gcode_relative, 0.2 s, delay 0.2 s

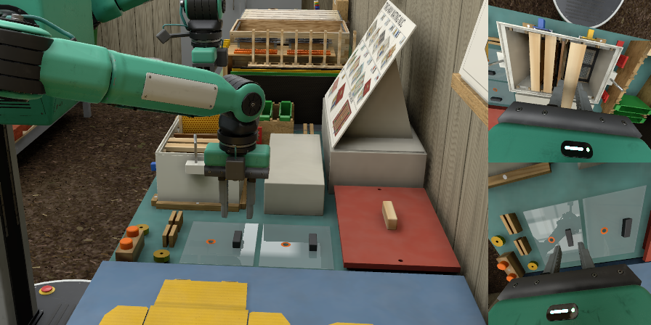R 557 -379 851, -1 1 -100, 100 -1 -1, 34. L 464 -62 967, 2 0 -100, 0 100 0, 24. Base. Camera 652 -1400 1344, -8 93 -36, 100 8 0

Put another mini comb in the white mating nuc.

T2 G91 G1 X0.7 Y0.0 Z-20.0 A0.2 B-0.5 C0.0 S18.1
